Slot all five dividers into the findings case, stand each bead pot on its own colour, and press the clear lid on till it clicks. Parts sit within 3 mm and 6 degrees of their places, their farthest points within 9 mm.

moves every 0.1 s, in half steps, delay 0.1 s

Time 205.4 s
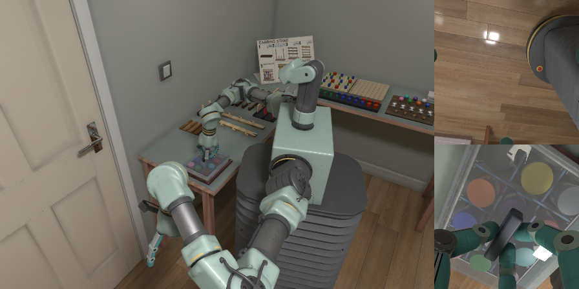C537 R486732527491599507582511444016t500483646i513508645m488508644e528673583 L474681372500600501489499599142t500582647i571459647m429459647e512646318

R502530501
R503534502
R502536501
hold
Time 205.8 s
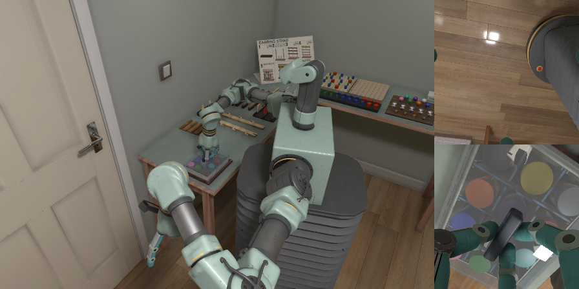C537 R486732527491599507582511444016t500482646i514507644m488507644e528674583 L474681372500600501489499599142t500582647i571459647m429459647e512646319

R501534503
R501524503
R501514503
R501506503
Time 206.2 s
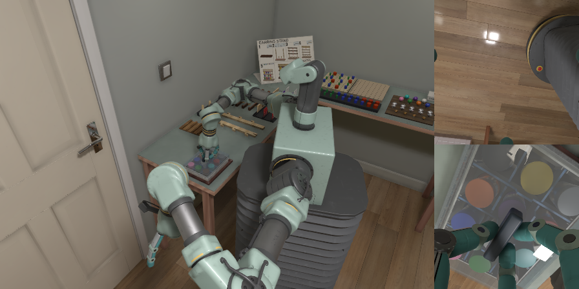C537 R486732527491599507582511444016t500482646i514508644m488508644e528674583 L474681372500600501489499599142t500582647i571459647m429459647e512646319

R502498501
R502498501
R503498499500500500500
hold
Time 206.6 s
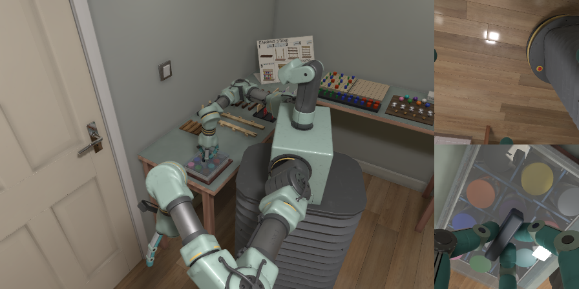C537 R486732527492599507582511444016t500483646i513509645m488509645e528673583 L473681372500600500489500599142t500582647i571459647m429459647e512646318

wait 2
R502498501t500506497i494496497m506496497
R502496501t500502499i498499499m502499499
Rt500499500i501500500m499500500
Rt500498500i502501500m498501500
Rt500497500i503501500m497501500
R502494501t500496500i504502500m496502500
R502476501t500488500i512506501m488506501
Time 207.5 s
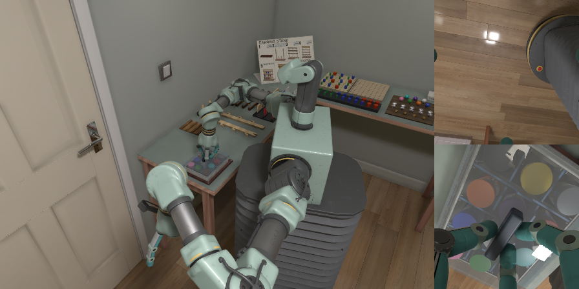C537 R486731527492599507582511444021t500480646i515510645m486510645e528673583 L474681372500600500489500599142t500582647i571459647m429459647e512646318

R503452502t500481500i519510501m481510501
R507420512498500499500t500481500i519510501m481510501
R512398525496500495500
R523398552494500494500m493503500
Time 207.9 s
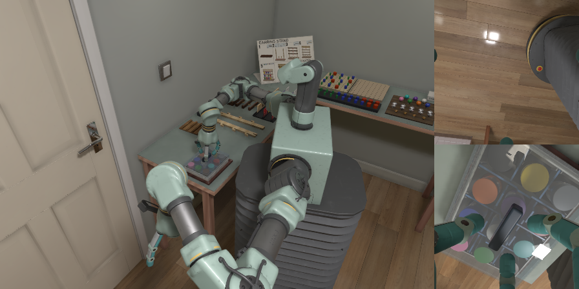C537 R486725528492599507582510444056t500463647i531518647m470518646e528669583 L473681372500600500489500599142t500582647i571459647m429459647e512646318

R535410578494500491500
R543424598492500490500
R544432604491500492500
R538446588493500493500
